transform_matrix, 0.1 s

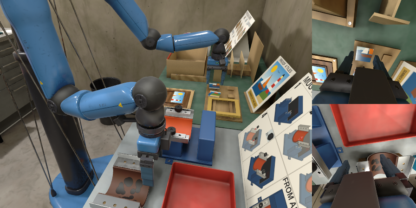R 423 -321 76, 0 0 -100, 0 -100 0, 94. L 595 308 45, 0 0 -100, 100 -1 0, 60. Base. Camera 531 -711 521, -20 83 -52, 98 22 -3
right matrix: 1.000 0.000 0.000 0.423 0.000 -1.000 0.000 -0.321 0.000 0.000 -1.000 0.076; gripper: 0.094
left matrix: 0.011 1.000 -0.005 0.595 1.000 -0.011 -0.002 0.308 -0.002 -0.005 -1.000 0.045; gripper: 0.060
base: 0.000 0.000 0.000

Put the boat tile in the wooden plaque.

left matrix: 0.011 1.000 -0.004 0.595 1.000 -0.011 -0.001 0.308 -0.001 -0.004 -1.000 0.044
